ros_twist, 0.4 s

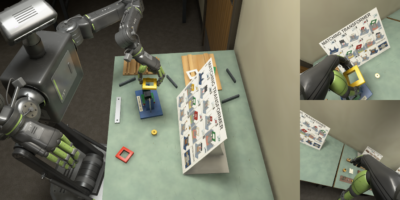R 281 -403 500, 0 0 -100, 100 0 0, 96, tips 15 -12 123, 21 106 124, 4 106 125, -13 107 122, -28 104 102. L 403 122 245, -5 -20 -98, -98 -19 9, 56, tips 16 -10 125, 24 -80 125, 7 -80 125, -10 -43 55, -22 -41 51. Base. Camera 674 -766 1234, -19 61 -77, 97 23 -6

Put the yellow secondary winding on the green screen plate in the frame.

right_twist: {linear: {x: 0.009, y: 0.006, z: 0.000}, angular: {x: -0.01, y: 0.01, z: 0.00}}
right_gripper: {position: 0.096}
right_thumb: {thumb_x: 0.000, thumb_y: 0.000, thumb_z: 0.000}
right_index: {index_x: 0.000, index_y: 0.000, index_z: 0.000}
right_middle: {middle_x: 0.000, middle_y: 0.000, middle_z: 0.000}
right_ring: {ring_x: 0.000, ring_y: 0.000, ring_z: 0.000}
right_little: {little_x: 0.000, little_y: 0.000, little_z: 0.000}
left_twist: {linear: {x: 0.008, y: 0.005, z: -0.003}, angular: {x: 0.00, y: 0.01, z: 0.00}}
left_gripper: {position: 0.041}
left_thumb: {thumb_x: 0.000, thumb_y: 0.000, thumb_z: 0.000}
left_index: {index_x: 0.000, index_y: 0.000, index_z: 0.000}
left_middle: {middle_x: 0.000, middle_y: 0.000, middle_z: 0.000}
left_ring: {ring_x: 0.000, ring_y: 0.000, ring_z: 0.000}
left_little: {little_x: 0.000, little_y: 0.000, little_z: 0.000}
cmd_vel: {linear: {x: -0.036, y: -0.023}, angular: {z: 0.048}}
